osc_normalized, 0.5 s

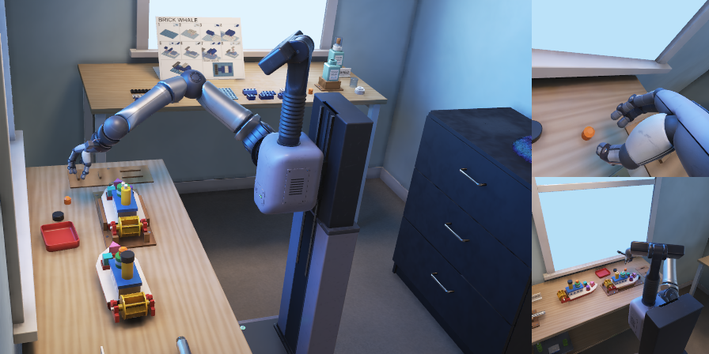R 623 -228 111, 24 16 -96, 55 -84 0, 32, tips 13 17 104, 20 62 105, 5 62 105, -8 34 55. Base. Camera 757 1561 1063, -34 -82 -46, -94 33 11

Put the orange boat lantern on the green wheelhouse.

[0.079, -0.069, -0.286, -0.013, 0.034, -0.049, 0.19, 0.006, 0.004, -0.003, 0.000, 0.000, 0.000, 0.000, 0.000, 0.000, 0.000, 0.000, 0.000, 0.000, 0.000, 0.000]
